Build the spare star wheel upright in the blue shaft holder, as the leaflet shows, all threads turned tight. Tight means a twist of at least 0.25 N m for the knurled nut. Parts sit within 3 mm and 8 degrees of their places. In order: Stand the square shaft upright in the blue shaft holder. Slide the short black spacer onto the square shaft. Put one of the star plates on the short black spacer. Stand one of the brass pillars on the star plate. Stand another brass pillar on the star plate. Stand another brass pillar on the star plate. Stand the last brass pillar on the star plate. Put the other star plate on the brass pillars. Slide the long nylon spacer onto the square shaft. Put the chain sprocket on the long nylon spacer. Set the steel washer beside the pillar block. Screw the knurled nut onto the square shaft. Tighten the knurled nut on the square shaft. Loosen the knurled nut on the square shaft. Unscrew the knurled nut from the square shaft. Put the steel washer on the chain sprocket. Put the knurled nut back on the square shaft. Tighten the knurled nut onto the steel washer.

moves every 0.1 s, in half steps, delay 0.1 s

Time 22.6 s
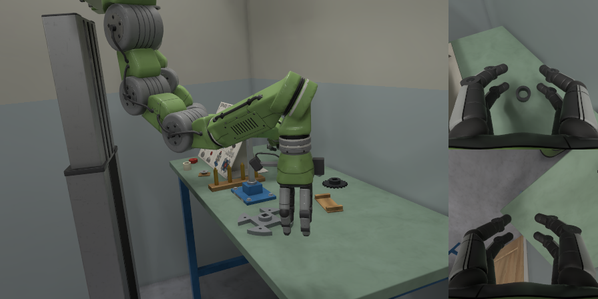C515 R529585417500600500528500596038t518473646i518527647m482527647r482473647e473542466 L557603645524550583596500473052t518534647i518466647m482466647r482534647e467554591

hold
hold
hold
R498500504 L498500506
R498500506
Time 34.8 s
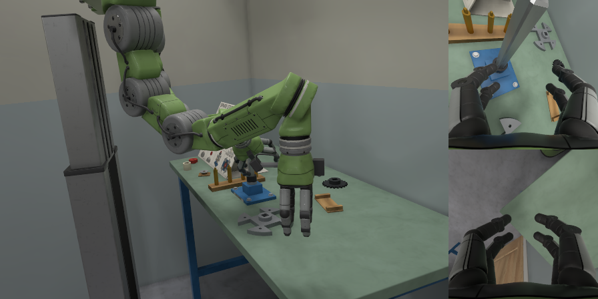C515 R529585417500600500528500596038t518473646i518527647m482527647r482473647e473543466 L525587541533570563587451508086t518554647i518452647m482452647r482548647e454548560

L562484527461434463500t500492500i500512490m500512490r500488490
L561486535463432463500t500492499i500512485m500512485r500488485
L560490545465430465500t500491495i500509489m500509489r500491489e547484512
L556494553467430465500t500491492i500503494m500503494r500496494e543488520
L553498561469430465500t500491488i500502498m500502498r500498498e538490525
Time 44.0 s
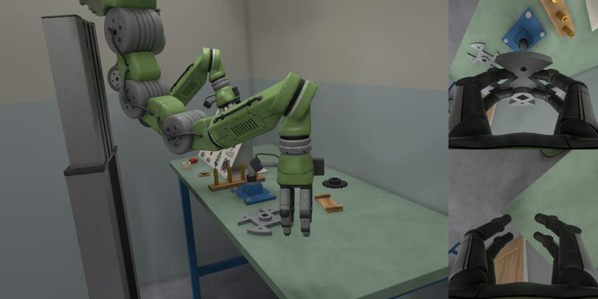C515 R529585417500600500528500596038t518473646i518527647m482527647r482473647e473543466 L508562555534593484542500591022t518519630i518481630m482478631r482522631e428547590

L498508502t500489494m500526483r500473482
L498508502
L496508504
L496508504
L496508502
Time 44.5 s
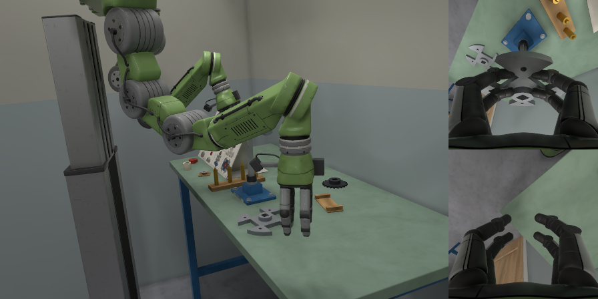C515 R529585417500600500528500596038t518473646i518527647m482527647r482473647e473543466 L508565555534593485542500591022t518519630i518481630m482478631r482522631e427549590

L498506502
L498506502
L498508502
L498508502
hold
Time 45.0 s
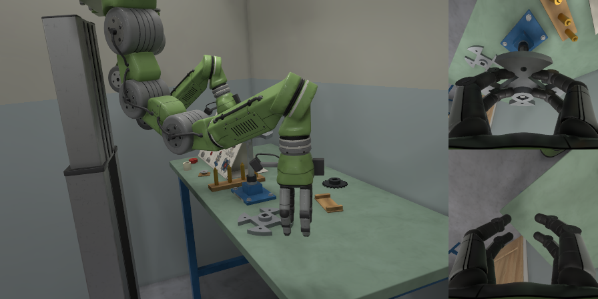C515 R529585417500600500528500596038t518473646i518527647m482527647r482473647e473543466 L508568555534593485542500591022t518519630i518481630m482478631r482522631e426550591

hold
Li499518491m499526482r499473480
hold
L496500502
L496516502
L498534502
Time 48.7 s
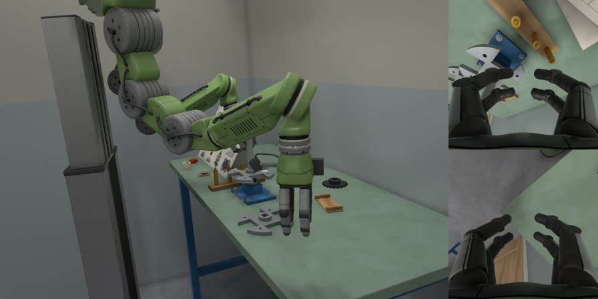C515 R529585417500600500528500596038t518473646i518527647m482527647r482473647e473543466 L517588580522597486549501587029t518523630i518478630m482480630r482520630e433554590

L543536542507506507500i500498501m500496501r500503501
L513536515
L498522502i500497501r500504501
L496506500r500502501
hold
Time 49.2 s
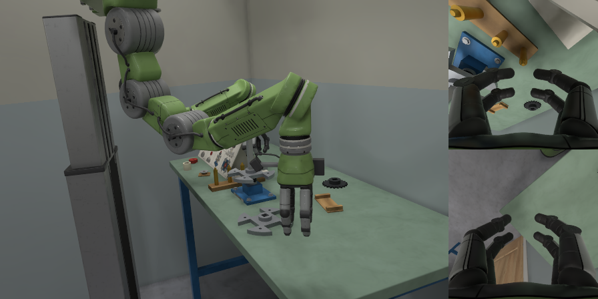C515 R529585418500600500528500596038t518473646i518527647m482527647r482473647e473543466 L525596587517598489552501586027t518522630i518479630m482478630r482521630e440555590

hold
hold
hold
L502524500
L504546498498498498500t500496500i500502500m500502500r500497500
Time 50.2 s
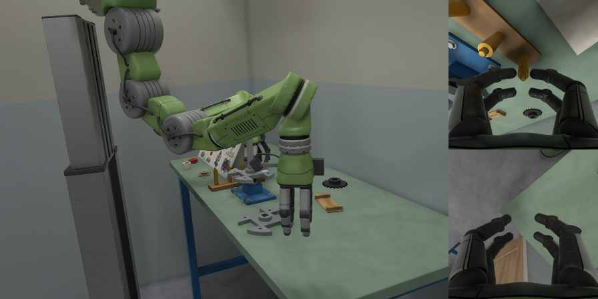C515 R529585418500600500528500596038t518473646i518527647m482527647r482473647e473543466 L526607587518598489551500586018t518517630i518483630m482482630r482517631e438557590

Lt500497500i500505500m500504500r500495500
Lt500497500i500505500m500504500r500495500
Lt500501500i500499500m500504500r500495500
Lm500504501r500495500
Lm500504501r500495500
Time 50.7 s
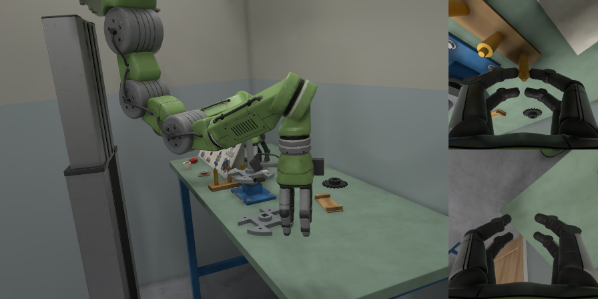C515 R529585417500600500528500596038t518473646i518527647m482527647r482473647e473543466 L526607587518598489551500586014t518515631i518485631m482488630r482509631e438557590

Lm500505500
Lm500505500
Lt500498500i500502500m500502499r500498499
Lt500495499i500505498m500504497r500495497
Lt500493497i500509496m500507495r500491495
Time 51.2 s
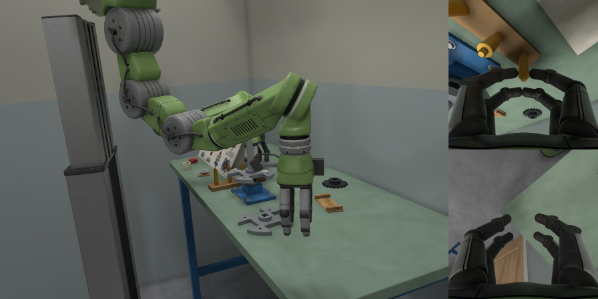C515 R529585417500600500528500596038t518473646i518527647m482527647r482473647e473543466 L526607587518598489551500586013t518514631i518485631m482492631r482505631e438557590

Li500509496m500508495r500491495
Lt500494497i500509496m500509495r500491495
hold
hold
L496478502500502500500
L496454500500508500500e510496501
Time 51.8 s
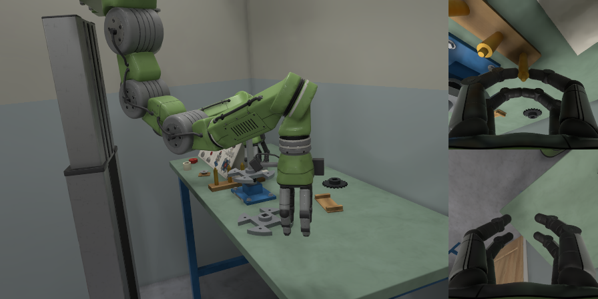C515 R529585417500600500528500596038t518473646i518527647m482527647r482473647e473543466 L526606587518598489551500586011t518513630i518486630m482492630r482504630e438557590

L497432486500530500500e520490500
L497422468500554500500e532484499
L496426455500568500500
L490442449500574502500
L487454441500576502500
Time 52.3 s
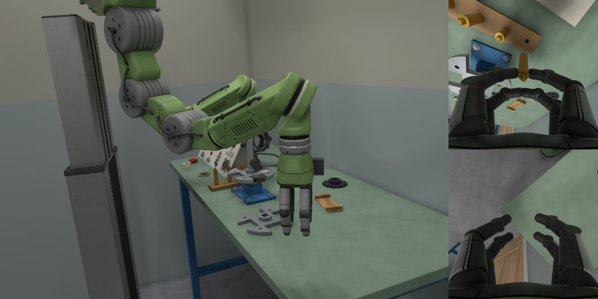C515 R529585417500600500528500596038t518473646i518527647m482527647r482473647e473543466 L525589579513598483582499558011t518513630i518486630m482493630r482504630e445553590

L487460437500576502500
L487466437500566500500
L487474441500554500500
L489496461498534502500
L495514484498514500500
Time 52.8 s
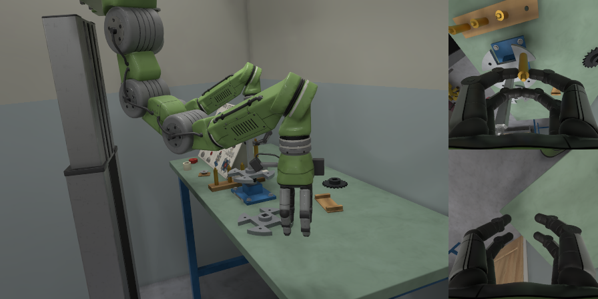C515 R529585417500600500528500596038t518473646i518527647m482527647r482473647e473543466 L521580562501598480600500502011t518513630i518486630m482493630r482504630e450548586

L496514498
L498504502
L498500502
hold
hold
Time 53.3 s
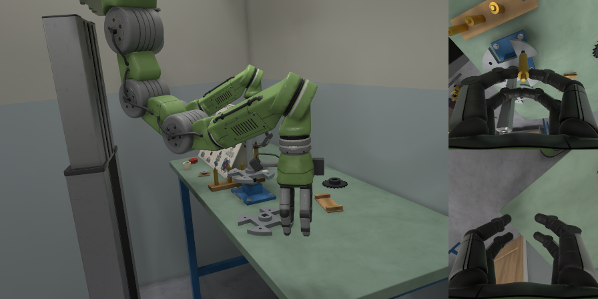C515 R529585418500600500528500596038t518473646i518527647m482527647r482473647e473543466 L521583561500598479600500499011t518513630i518486630m482493630r482504630e450549586

hold
L498502502
L498508500
L498510500
L498510502e502498500
L496510502500500502500e500496500
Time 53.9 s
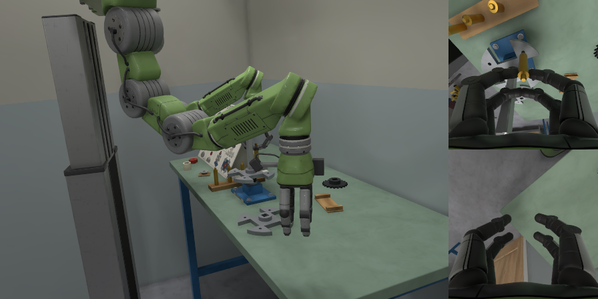C515 R529585417500600500528500596038t518473646i518527647m482527647r482473647e473543466 L521584561500598479600500499011t518513630i518486630m482493630r482504630e450550586

L496510502e502500500
L498510502e502506500
L498508502e498504500
L498508502
L498508502
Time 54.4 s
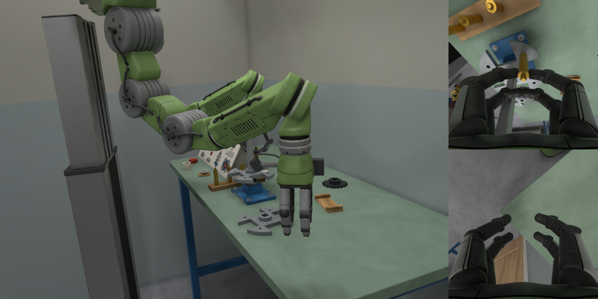C515 R529585417500600500528500596038t518473646i518527647m482527647r482473647e473543466 L521588561499598479600501499011t518513630i518486630m482493630r482504630e449551586

L498504502
hold
hold
L496498502t500497499i500505498m500505498r500496498
Lt500500499i500501500m500501500r500499500
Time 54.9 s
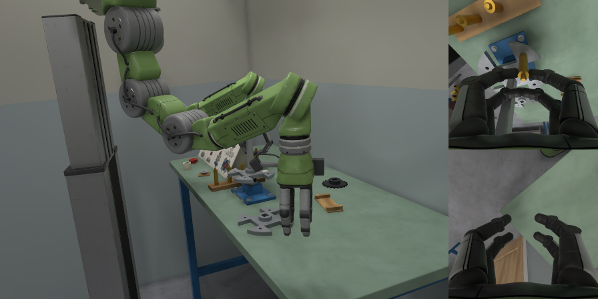C515 R529585417500600500528500596038t518473646i518527647m482527647r482473647e473543466 L521589561499598479600501499011t518513631i518486631m482492630r482504630e449551586

Lt500501500i500499500m500499500r500501500
Lt500502500i500498500m500498500r500502500
L498496504t500502499i500498499m500498499r500502499
L498492504t500503499i500497499m500497499r500503499
L498476506t500507500i500492500m500489500r500512500
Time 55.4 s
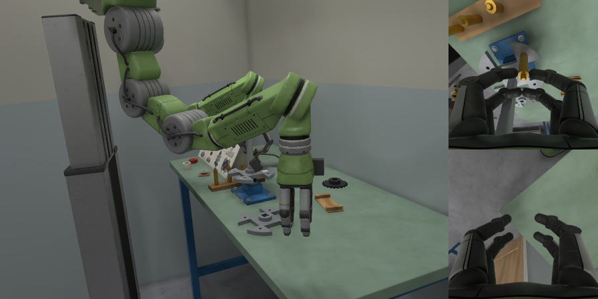C515 R529585417500600500528500596038t518473646i518527647m482527647r482473647e473543466 L521588561499598479600501499017t518516630i518483630m482490630r482507630e449551586

L497460510t500501500i500498500m500495500r500508500
L497456514500494500500t500504500i500495500m500492500r500511500
L495464518500484500500m500494500r500508500
L490480523500466500500i500498500m500495500
L486492529500446500500
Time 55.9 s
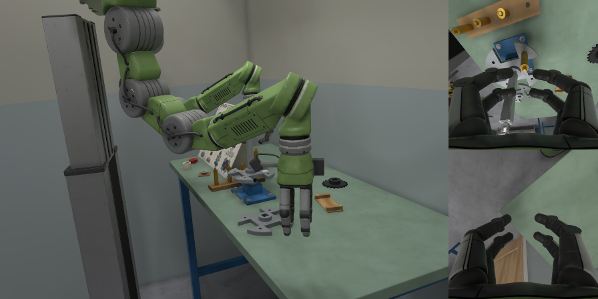C515 R529585417500600500528500596038t518473646i518527647m482527647r482473647e473543466 L520579565502598479599500512029t518522630i518477631m482479630r482521630e447546587

L483500533500432500500i500501500
L483504531500424500500
L484506529500420500500
L484508527500422500500
L486508525500422500500
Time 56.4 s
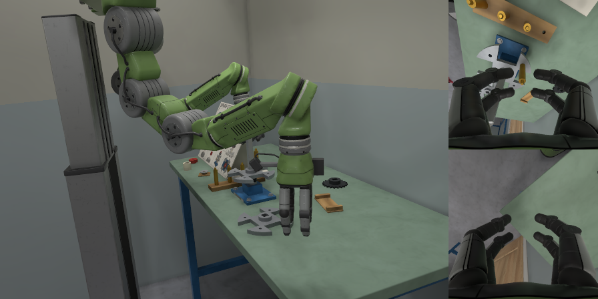C515 R529585417500600500528500596038t518473646i518527647m482527647r482473647e473543466 L517580573515598485567500574028t518522630i518478630m482478630r482522630e436548589

L486506525500420500500
L488506525500420500500
L488508523500422500500
L488510523500422500500
L488510523502420500500
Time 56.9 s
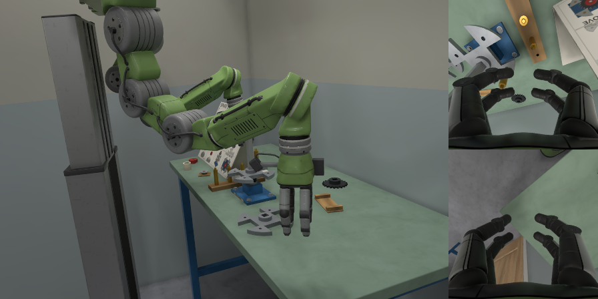C515 R529585417500600500528500596038t518473646i518527647m482527647r482473647e473543466 L514582580521598500497501600028t518522630i518478630m482478630r482522630e428547590

L488512521500420500500
L488512523500420500500
L488514525500420500500
L490514523500422500500
L492518523500422500500
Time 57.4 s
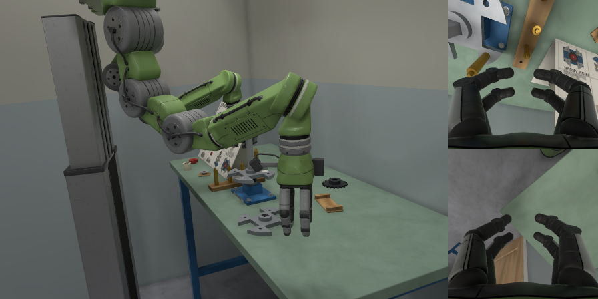C515 R529585417500600500528500596038t518473646i518527647m482527647r482473647e473543466 L511586586515598514429500571028t518522630i518478630m482478630r482522630e428544590

L492522523500426500500
L493522517500438500500
L493524509500454500500
Re500502500 L496530506500476500500e502488500
L498532504
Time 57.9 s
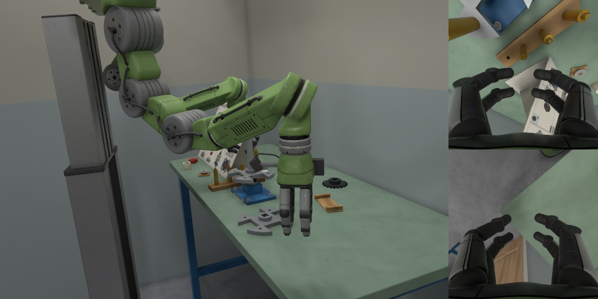C515 R529585418500600500528500596038t518473646i518527647m482527647r482473647e473543466 L510592590505598520404500529028t518522630i518478630m482478630r482522630e431542589

L498520502500500498500
L498506500500500498500
hold
hold
L498500502
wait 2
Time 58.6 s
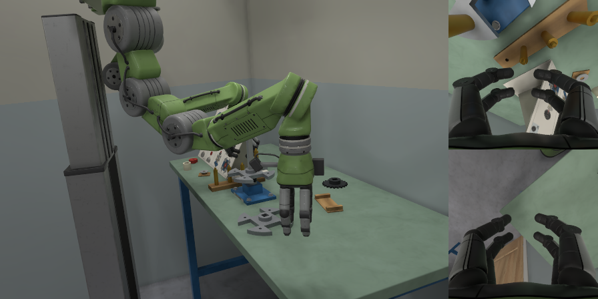C515 R529585417500600500528500596038t518473646i518527647m482527647r482473647e473543466 L510596590506598520404500528028t518522630i518478630m482478630r482522630e430541589

hold
L498522502
L496546502t501497500i500503500m500503500r500497500
L496550502t501495500i500505500m500505500r500495500
L498538500i500505500
L498520500t500497500i500505500m500505500r500495500
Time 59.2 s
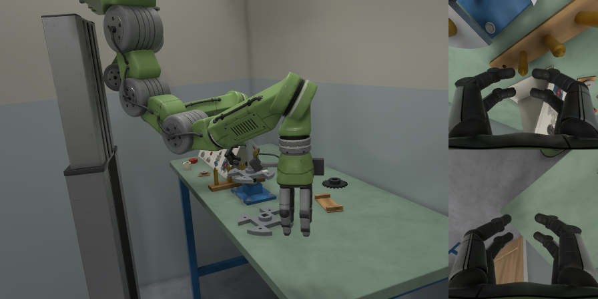C515 R529585417500600500528500596038t518473646i518527647m482527647r482473647e473543466 L510606590505598520404500527020t519518630i518482630m482482630r482518630e430544590

L498506500t500498500i500505500m500505500r500495500
L498500502t500497500i500505500m500505500r500495500
Lt500497500i500505500m500505500r500495500
Lt500499500i500501500m500505500r500495500
Lt500502500i500499500m500505500r500495500
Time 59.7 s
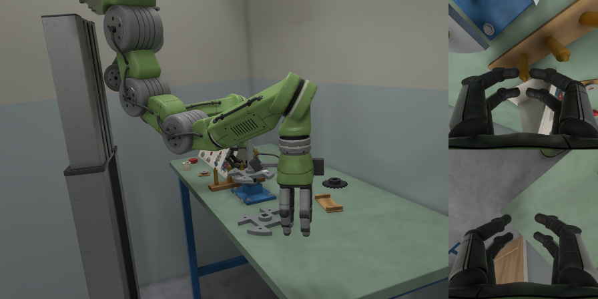C515 R529585417500600500528500596038t518473646i518527647m482527647r482473647e473543466 L510607590506598520404500528013t519516631i518487631m482488631r482512630e430545590

Lm500505500r500495500
Lm500505500r500495500
Lt500497500i500503499m500501499r500499499
Lt500494498i500507497m500504497r500496497
Lt500492497i500510495m500507495r500493495
Li500510495
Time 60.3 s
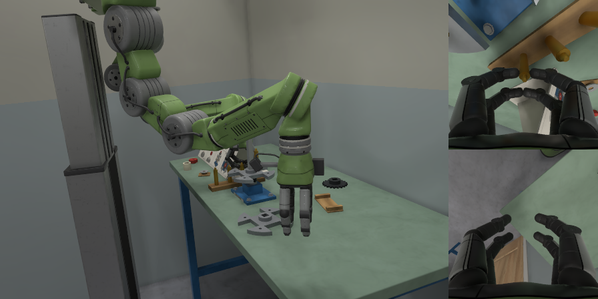C515 R529585417500600500528500596038t518473646i518527647m482527647r482473647e473543466 L510607590506598520404500528011t519515630i518487631m482494629r482506629e430545590

L498496502t500494497m500507496r500493496
L498476502500498500500
L504450502500494500500
L531428494500476500500
L559418485500454500500
L579418464500440500500
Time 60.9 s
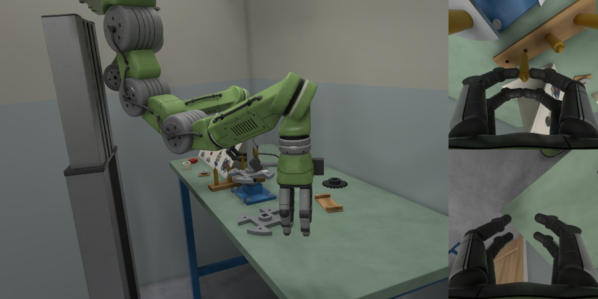C515 R529585418500600500528500596038t518473646i518527647m482527647r482473647e473543466 L514595589503598521401500515011t519514630i518488631m482494629r482506629e439539588

L585426443498434500500
L577440418498432500500
L560454401500436500500
L533468390500444500500
L503482388498452498500e544464455
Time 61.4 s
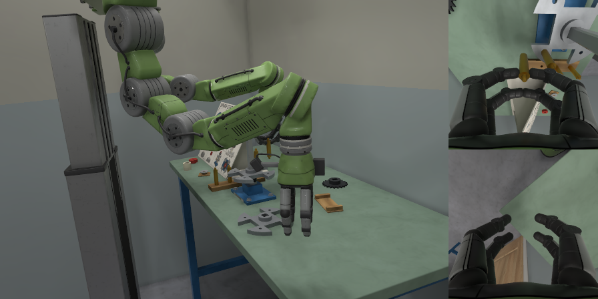C515 R530585417500600500528500596038t518473646i518527647m482527647r482473647e473543466 L534579568490598519410500456011t519514630i518488631m482494629r482506629e467520577

L468496407498464498500
L445508435498474498500e477508484
L454522468498484500500e476522496
L475530492
L490522501498498500500
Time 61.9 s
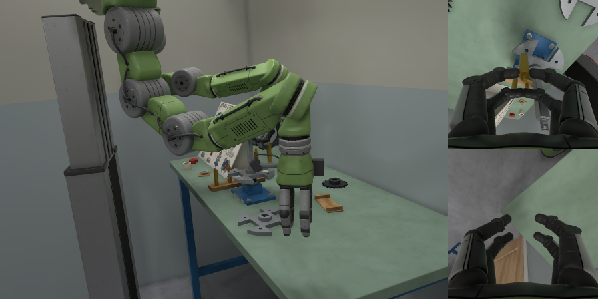C515 R529585417500600500528500596038t518473646i518527647m482527647r482473647e473544466 L526581549486598516425500434011t519514630i518488631m482494629r482506629e465522573

hold
L498502502
L496500502
hold
hold
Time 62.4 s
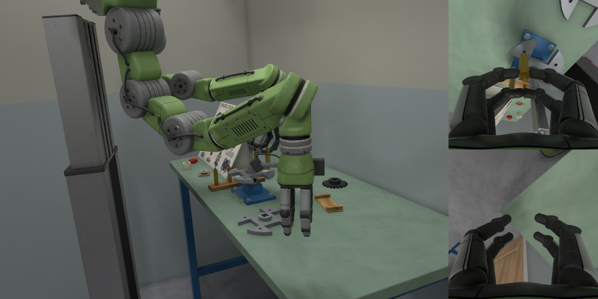C515 R529585417500600500528500596038t518473646i518527647m482527647r482473647e473544466 L526583549486598516425500434011t519514630i518488631m482494629r482506629e464522573

hold
hold
L498500502
L498506502500500502500
L498510502
L498510502500500502500
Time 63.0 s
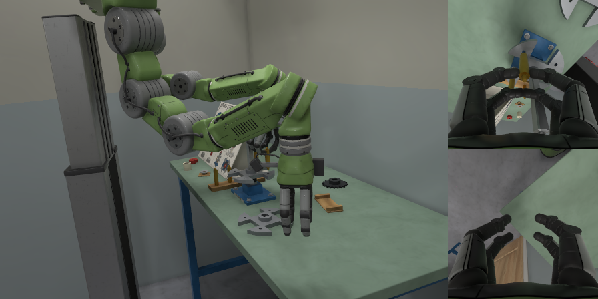C515 R529585417500600500528500596038t518473646i518527647m482527647r482473647e473544466 L526584549485598516425499434011t519514630i518488631m482494629r482506629e465523573

L498508502498500502500
L498508502
L496510502
L496510502500500500500
L498510502
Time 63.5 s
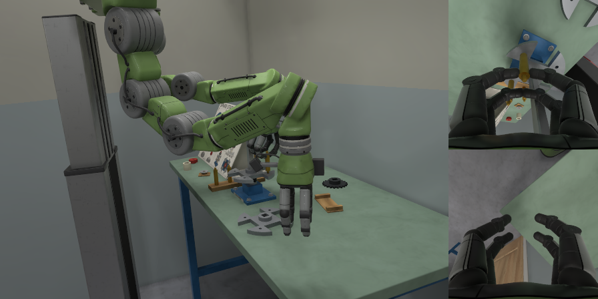C515 R529585417500600500528500596038t518473646i518527647m482527647r482473647e473544466 L525587549484598515425498434011t519514630i518488631m482494629r482506629e465524573

L498508502
L498506502
hold
hold
Lt500495498i500507497m500505497r500495497
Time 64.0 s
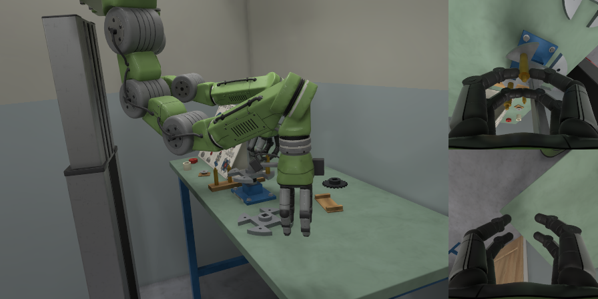C515 R529585417500600500528500596038t518473646i518527647m482527647r482473647e473544466 L526589549484598515425498434011t519514630i518488631m482494629r482506629e465525573

L496498502t500498499i500503499m500502499r500498499
Lt500501500i500499500m500499500r500501500
L498498502t500502500
L498496502t500502500i500498500m500498500r500502500
L498494502t500502500i500498500m500498500r500502500
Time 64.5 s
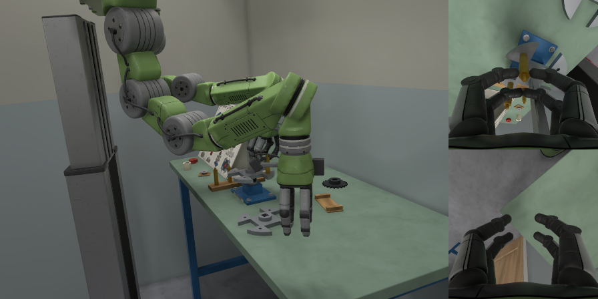C515 R529585417500600500528500596038t518473646i518527647m482527647r482473647e473544466 L525589549484598515425498434014t519516631i518486631m482493630r482507630e465525573

L500480500t500505499i500494499m500493500r500507500
L504464496t500501500i500498500
L504458494t500505501i500494500m500489501r500511501
L502464496t500503500m500491501r500509501
L502478498t500502500
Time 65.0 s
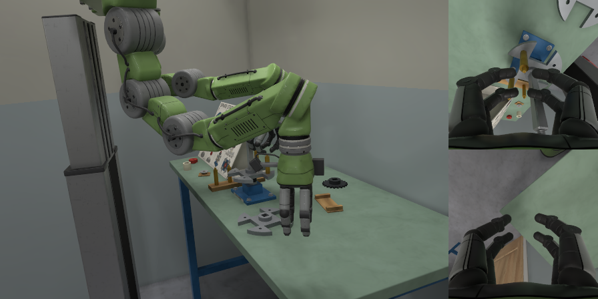C515 R529585417500600500528500596038t518473646i518527647m482527647r482473647e473544466 L527581548484598515425498434026t519522631i518479631m482482631r482518630e466520572

Lr500504500
Lm500498500
Lr500501500
L500496502
L512490495
L527484488
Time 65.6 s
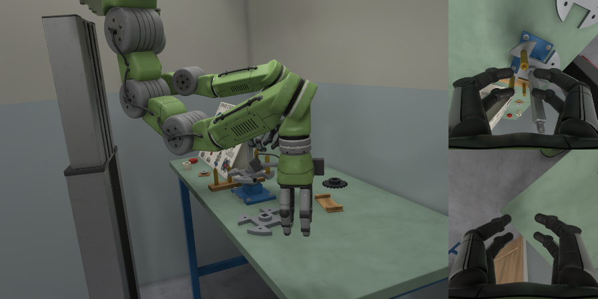C515 R529585418500600500528500596038t518473646i518527647m482527647r482473647e473544466 L527579548484598515425498434028t519522631i518478631m482478631r482522631e468518571

L544476482e548482478
L552470478
L544472482
L529478488
L512488497
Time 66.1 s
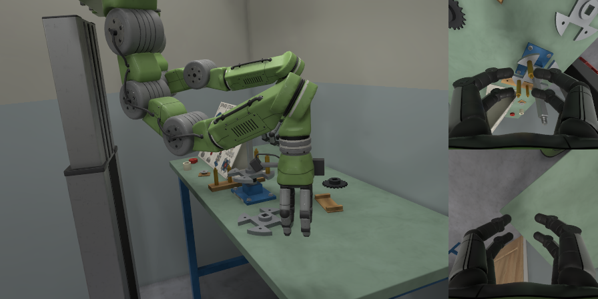C515 R530585417500600500528500596038t518473646i518527647m482527647r482473647e473544466 L539573543483597515425497434028t519522631i518478631m482478631r482522631e480512566

hold
hold
L498498502
hold
B496495503
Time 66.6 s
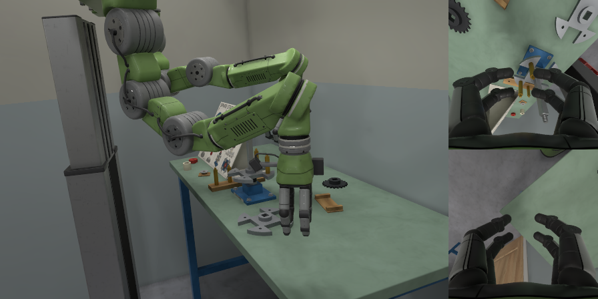C515 R529585418500600500528500596038t518473646i518527647m482527647r482473647e473544466 L540572542484598515425498434028t519522631i518478631m482478631r482522631e480512566

B488485509
B479475516
B472466522
B467459526
B463454528
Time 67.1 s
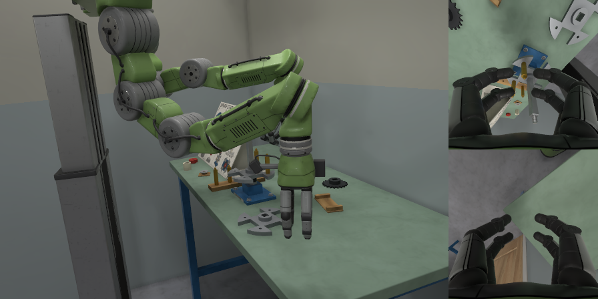C515 R528585413500600500523500597038t518473646i518527647m482527647r482473647e469544458 L534572538483598514428497431028t519522631i518478631m482478631r482522631e472512558

B461452530
B462452530
B465455528
B468460525
B474467521
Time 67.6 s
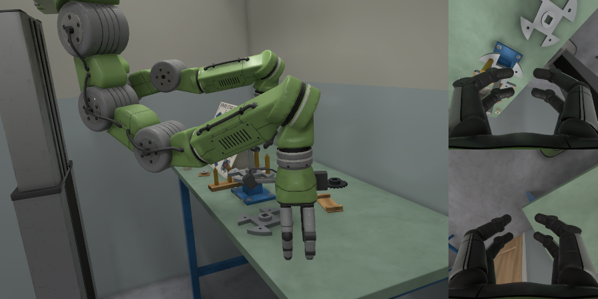C515 R525585396500600501512500599038t518473646i518527647m482527647r482473647e463544435 L517572521482598512436498423028t519522631i518478631m482478631r482522631e454512535

B481476516
B489486509
hold
hold
hold
